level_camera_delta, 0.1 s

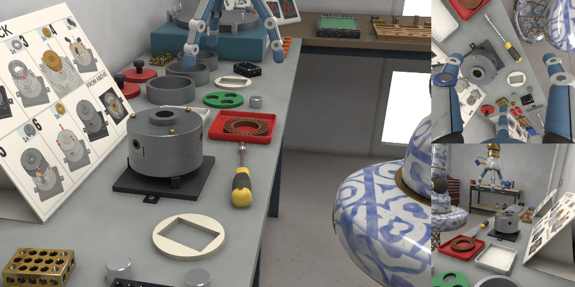R 18 187 745, -1 100 -1, 29 0 -96, 142, tips 0 -82 147, 71 41 147, -71 41 147. Base. Camera 426, 0 42 91, 100 0 0

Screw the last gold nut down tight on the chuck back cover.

done
